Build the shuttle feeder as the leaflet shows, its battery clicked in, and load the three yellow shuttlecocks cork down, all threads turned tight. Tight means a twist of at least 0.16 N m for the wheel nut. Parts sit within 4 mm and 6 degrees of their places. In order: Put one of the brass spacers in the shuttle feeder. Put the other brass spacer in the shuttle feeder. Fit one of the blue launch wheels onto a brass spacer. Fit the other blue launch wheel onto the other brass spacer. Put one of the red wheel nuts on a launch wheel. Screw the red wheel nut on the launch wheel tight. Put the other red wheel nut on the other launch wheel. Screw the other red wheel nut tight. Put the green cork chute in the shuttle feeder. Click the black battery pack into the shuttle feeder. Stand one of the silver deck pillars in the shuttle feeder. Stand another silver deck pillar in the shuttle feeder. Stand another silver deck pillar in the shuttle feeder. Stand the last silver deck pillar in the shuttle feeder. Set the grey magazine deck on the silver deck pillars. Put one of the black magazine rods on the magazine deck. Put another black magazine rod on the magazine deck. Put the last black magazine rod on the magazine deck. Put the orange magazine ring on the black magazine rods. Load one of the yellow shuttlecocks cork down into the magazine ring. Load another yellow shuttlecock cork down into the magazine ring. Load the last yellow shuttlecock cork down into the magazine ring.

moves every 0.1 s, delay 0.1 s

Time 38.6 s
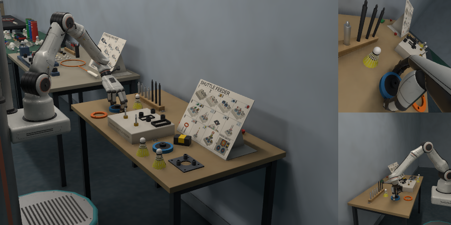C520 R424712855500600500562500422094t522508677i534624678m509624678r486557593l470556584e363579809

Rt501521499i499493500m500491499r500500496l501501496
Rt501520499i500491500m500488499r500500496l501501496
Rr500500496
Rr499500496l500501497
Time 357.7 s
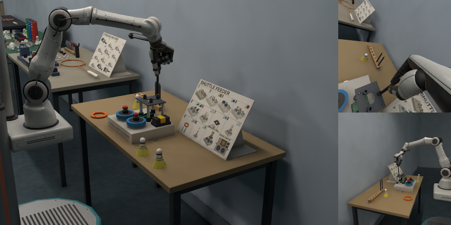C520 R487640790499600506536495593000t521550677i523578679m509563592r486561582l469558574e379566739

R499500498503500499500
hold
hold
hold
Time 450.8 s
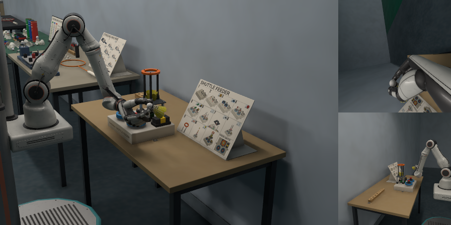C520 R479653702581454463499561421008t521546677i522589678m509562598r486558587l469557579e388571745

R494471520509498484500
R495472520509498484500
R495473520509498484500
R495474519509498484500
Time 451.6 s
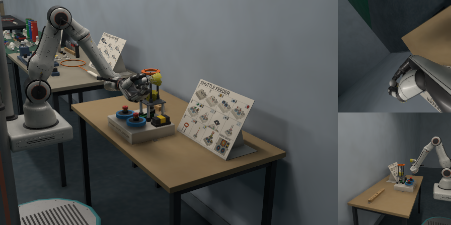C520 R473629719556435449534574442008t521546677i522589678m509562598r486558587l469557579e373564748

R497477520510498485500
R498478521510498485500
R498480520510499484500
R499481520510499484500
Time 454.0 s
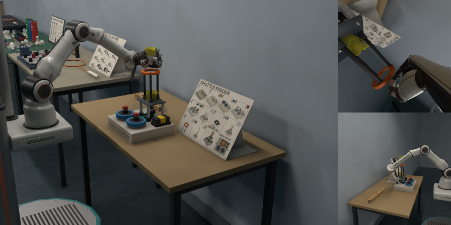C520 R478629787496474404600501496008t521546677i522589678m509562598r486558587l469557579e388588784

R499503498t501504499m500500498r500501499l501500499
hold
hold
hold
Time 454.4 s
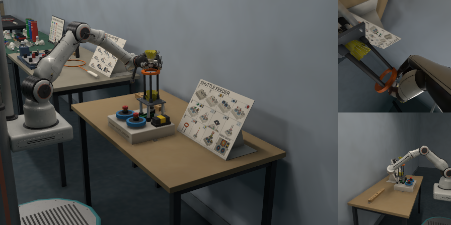C520 R478630787497474404600501497008t522546677i522589678m509562597r486559586l470557578e388588784

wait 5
R500499498
hold
hold
R499500498
hold
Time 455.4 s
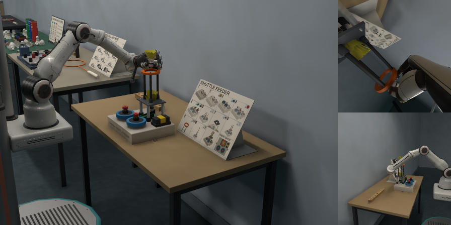C520 R478630786497474403600501497008t522546677i522589678m509562597r486559586l470557578e388588784

Rt500503499
Rt500501500i500499500
Rt500499500i500501500
Rt500499500i500502500
Rt500498500i500502500
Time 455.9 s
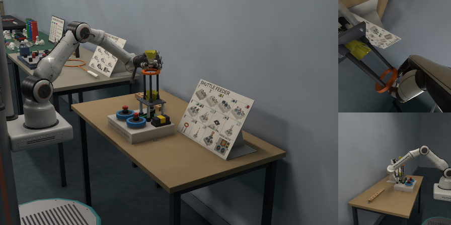C520 R478631786497474403600501497010t521545677i522590678m509562597r486559586l470557578e388588784

Rt500498500i499503500
Rt500493500i499506500m500500502r500500501l500500501
Rt500489500i499511500m500500503r500500503l500499502
Rt500485500i500515500r500498504
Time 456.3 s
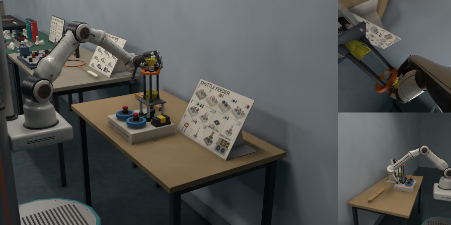C520 R478631786497474403600501497020t521538677i521597678m509562598r486559587l469557579e388588784

Rt500483500i500517500m500500503r500498504l500500502
Rt500486500i500512500m500500503r500499504l500500502
Rm499500505l501499503
Rm499500504r500500503l501499503
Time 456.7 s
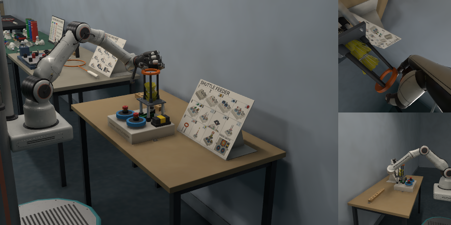C520 R478631786497474403600501497046t521520677i521613678m509562602r486557592l469556582e388588784

hold
Rm500500501l500500502
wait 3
R500496502
R500491506
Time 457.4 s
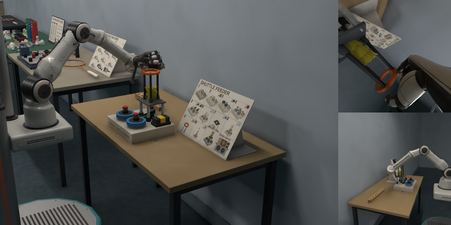C520 R478631786497474403600501497048t521519677i521614678m509562605r486557594l470555585e388588784

R499482512
R497473515
R496466515
R497463513
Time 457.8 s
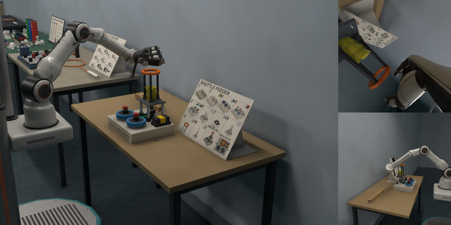C520 R478622792497474403600501497048t521519677i521614678m509562605r486557594l470555585e386587785

R497470508
R498481505
R499490502
hold
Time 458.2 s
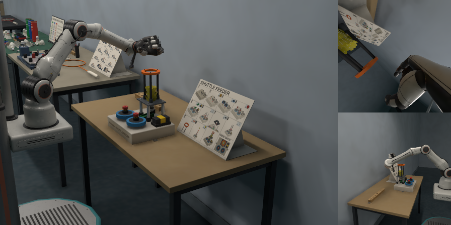C520 R477611796497475403600501497048t521519677i521614678m509562605r486557594l470555585e385586785

hold
hold
hold
hold
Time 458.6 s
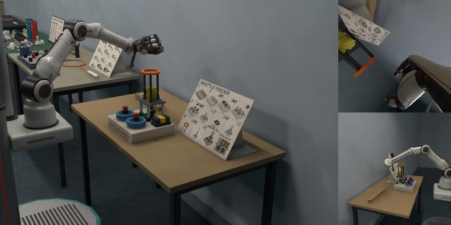C520 R477611796497474403600501497048t521519677i521614678m509562605r486557594l470555585e385586785

hold
R500501500t500506500i500494500
R500504503t500512500i500489500
R501514508501500500500t500512500i500488500
R502524512502501500500t500511500i500487500
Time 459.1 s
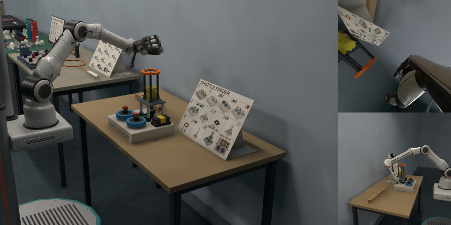C520 R477612798497474403600501497036t521527677i521606678m509562605r486557594l470555585e385587785

R502535515t500510500i500487500
R502542516502500500500t500511500i500487500
R503545516502500500500t500511500i501487500
R503545515502501499500t500511500i501487500
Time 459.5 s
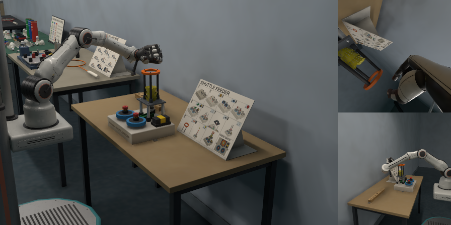C520 R478631806496477403600501496012t521542677i522589679m509562605r486557594l470555585e390600795

R502546512502501499500t500511500i501493500
R502546509503500500500t500501499i500497499
R501543502t500504498i501494498m500500498r500501497l501501498
R501539493502500500500t500502500i500498500m500500501r499500500l501500500
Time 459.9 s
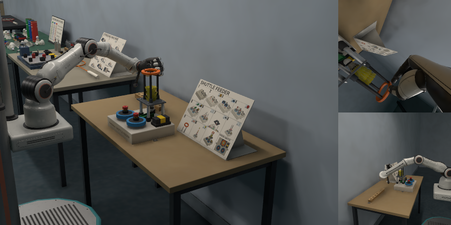C520 R479651810495480402600501494000t521549676i523580678m509562605r486557594l470555584e394614801

R500530484502500500500t500502500i500499500m500499500r499500500
R499519479502500500500t500502500i500499500m500500498r500500498l500500498
R498509482t500503499i500497499m500500495r500500496l500500496
R499503487r500500496
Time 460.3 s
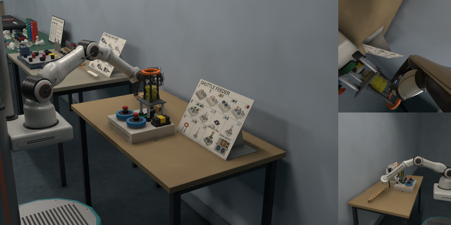C520 R479661803494481402600500494000t522553676i523577677m509562602r486557591l470556582e395613799

R500500493m500500496r500501496l501501497
Rm500500496
Rr500501497l500501498
Rt500499501i500504501m500500507r500500506l500499505
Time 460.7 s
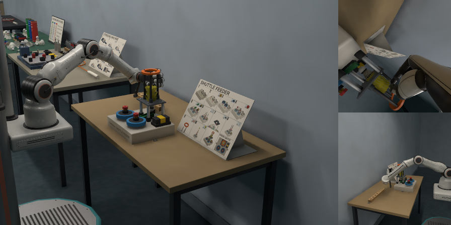C520 R479662802494482402600500494000t522554676i523575677m509562597r486558587l470557579e395612799

Ri500501500m500500507r500500506
Rt500501500i500499500m500500502r500500502l501500502
Rm500500496r500501496l501501497
Ri500501501m500500502r500500501l500500501
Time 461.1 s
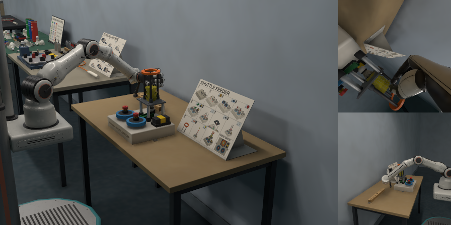C520 R479662802494482402600500494000t522554676i523576677m509562601r486558590l470556582e395612799

Rt500499501i500503501m500500503
hold
R499499498m500500501
R499499497i499501500m500500501
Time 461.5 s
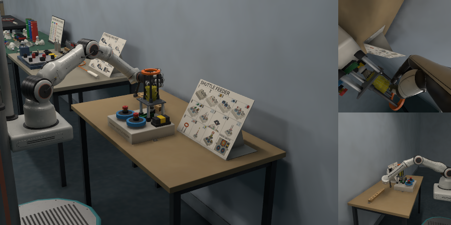C520 R479662802494482402600500494000t521553677i523579678m509562604r486557593l469556584e395612799

R499499495
R499499493
R499499491501500500500
R499499492
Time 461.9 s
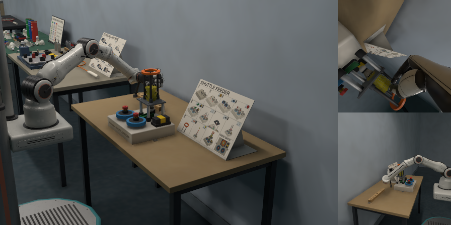C520 R479662800494482402600500494000t521553677i523579678m509562605r486557593l469556584e395611798

R499499493
R499500494
R500499494
R500499495
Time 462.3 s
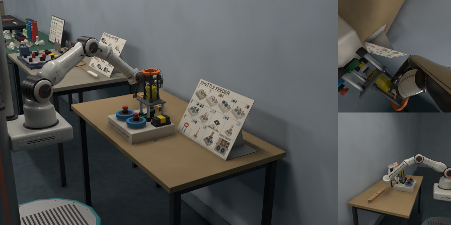C520 R479662797494483402600501494000t521553677i523579678m509562605r486557593l469556584e395609797

R499499496
hold
R500499500
R500499503
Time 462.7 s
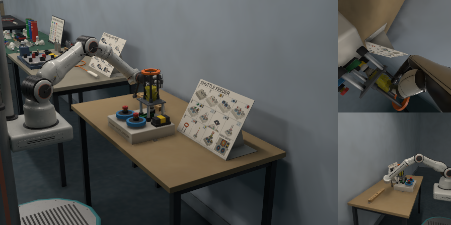C520 R479662796494483402600501494000t521553677i523579678m509562605r486557593l469556584e395608796

R500499507
R500499510
R500499510
R500500508
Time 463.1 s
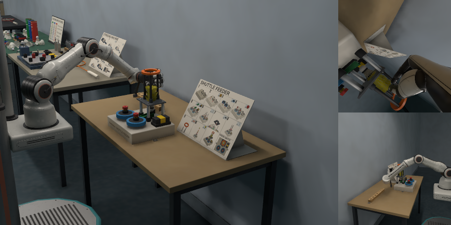C520 R479662801494483402600501494000t521553677i523579678m509562605r486557593l469556584e395611798

R500499505
hold
hold
hold
hold
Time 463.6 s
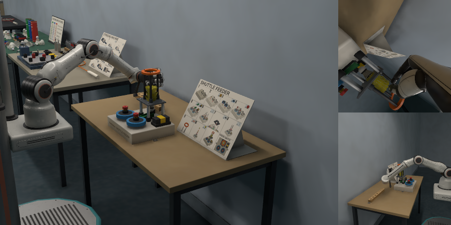C520 R479662802494483402600501494000t521553677i523579678m509562605r486557593l469556584e395612799

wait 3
R500499503
R500499509t500498500i500502500
R499500519t500492500i499508500
R497499527t500487500i499513500
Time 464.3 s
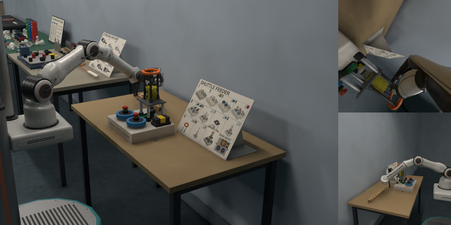C520 R479662807494483402600501494000t521551677i523581678m509562605r486557593l469556584e395616801

R494499532t500484500i499517500
R493499532t500483500i499518500
R495499524t500482500i499518500
R497499515t500485500i499515500
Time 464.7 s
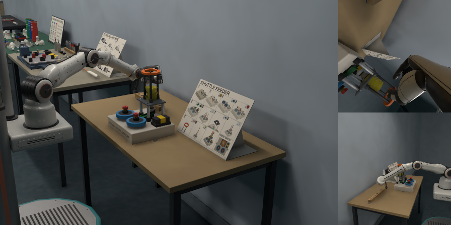C520 R476662820494483402600501494031t521530677i522603678m509562605r486557593l469556584e393628807

R498499505
R499499500
hold
hold
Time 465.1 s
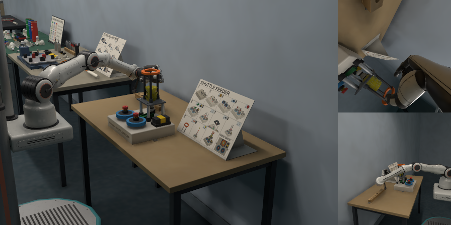C520 R476662822494483402600501494045t521521677i521612678m509562605r486557593l469556584e393630807

hold
hold
hold
hold
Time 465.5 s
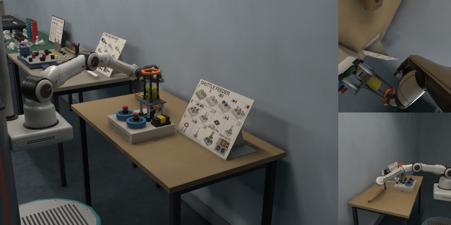C520 R476662822494483402600501494045t521521677i521612678m509562605r486557593l469556584e393630807

hold
hold
hold
hold
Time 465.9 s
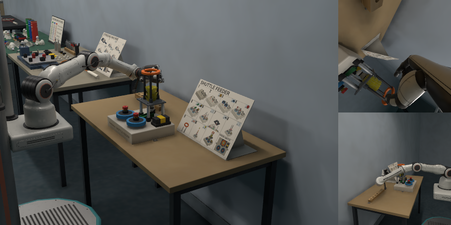C520 R476662822494483402600501494045t521521677i521612678m509562605r486557593l469556584e393630807

done
